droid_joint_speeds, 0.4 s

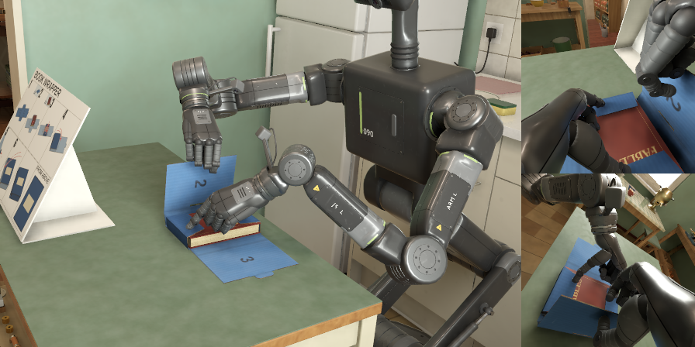R joints 86 30 -57 89 92 -78 -22, 544 -54 118, 1 4 -100, 24 97 4, 16, tips 16 18 106, 19 55 108, 6 43 74, -10 40 66, -22 39 60. L joints 50 16 -31 106 37 -79 54, 562 14 39, -2 -58 -82, -100 3 0, 70, tips 16 9 123, 15 -108 123, 6 -44 74, -10 -40 66, -22 -39 60. Torso joints 177. Base. Camera 1144 1033 589, -52 -78 -35, -84 54 5

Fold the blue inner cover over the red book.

[0.08, -0.15, -0.11, -0.10, -0.09, -0.10, 0.07, 1.00, 0.004, 0.044, -0.011, 0.007, -0.031, -0.025, 0.000, 0.000, -0.007, 0.000, 0.000, -0.009, 0.002, 0.000, -0.007, 0.00, 0.00, 0.00, 0.00, 0.00, 0.00, 0.00, 0.29, 0.000, 0.000, 0.000, 0.000, 0.000, 0.000, 0.000, 0.000, 0.000, 0.000, 0.000, 0.000, 0.000, 0.000, 0.000, 0.000, 0.000, 0.000, 0.000]
